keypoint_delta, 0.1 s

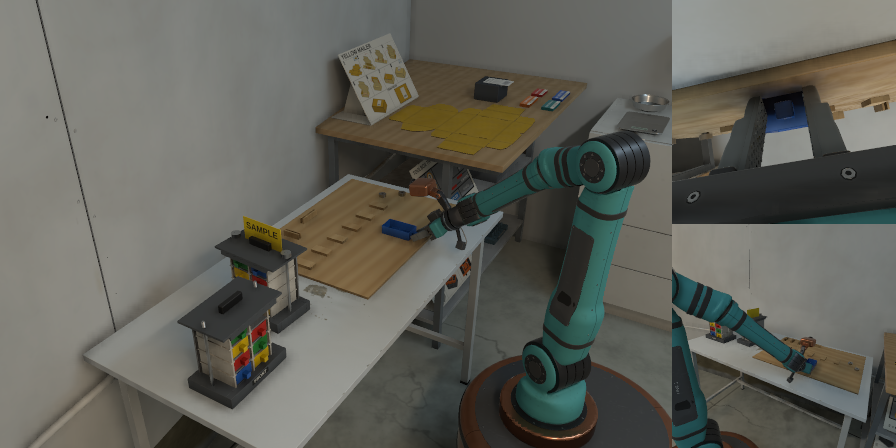R 236 1020 1767, -66 61 43, -55 0 -84, 31. Base. Camera 1045, -1 48 88, 100 2 0

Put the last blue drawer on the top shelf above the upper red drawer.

R500500500483499474517499526 B500500500
